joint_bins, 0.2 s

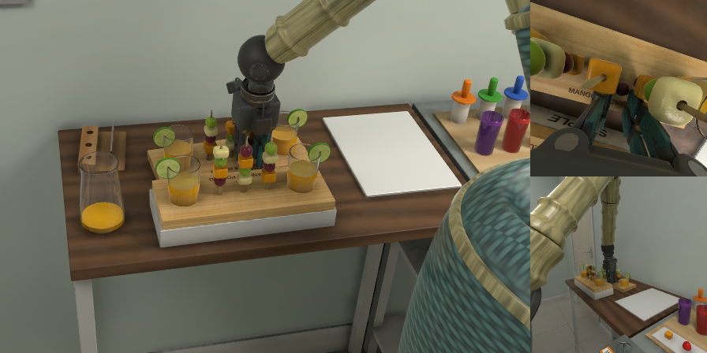R joints 140 5 27 106 -39 -40 65, 723 -36 43, 10 -3 -99, -29 -96 0, 24. Torso joints 539. Base. Camera -300 770 955, 62 -51 -59, -60 -80 7

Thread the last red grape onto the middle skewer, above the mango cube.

128 128 128 128 128 128 128 41 128 128 128 128
